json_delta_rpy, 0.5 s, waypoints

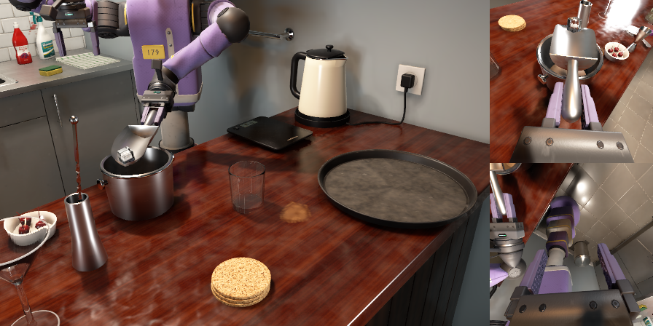R 341 -143 1262, 0 0 -100, 0 -100 0, 68. L 397 15 1103, 92 -10 -38, -11 -99 0, 21. Camera 1366 245 1466, -90 -1 -44, 0 100 -2

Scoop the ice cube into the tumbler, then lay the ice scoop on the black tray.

{"right": {"position": {"x": -0.1, "y": 0.1, "z": 0.0}, "rotation": {"roll": 0.0, "pitch": -0.1, "yaw": 0.0}}, "left": {"position": {"x": -5.3, "y": 0.7, "z": 8.7}, "rotation": {"roll": -0.7, "pitch": -6.1, "yaw": 0.9}, "grip": 0.00}}
